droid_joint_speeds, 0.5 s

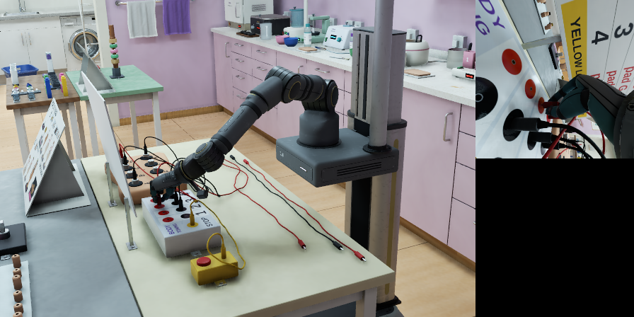R joints -38 64 -19 62 -53 47 69, 642 135 840, 8 -55 -83, 97 -16 20, 0, tips 9 30 105, 14 48 107, 5 38 53. Torso joints 520. Base. Camera 919 1523 1456, -33 -88 -34, -93 36 -4

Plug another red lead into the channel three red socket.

[0.29, -0.03, 0.33, -0.36, 0.32, 0.28, -0.72, 0.91, -0.003, -0.023, 0.003, -0.005, 0.029, 0.004, 0.000, -0.001, 0.003, 0.000, 0.000, 0.000, 0.000]
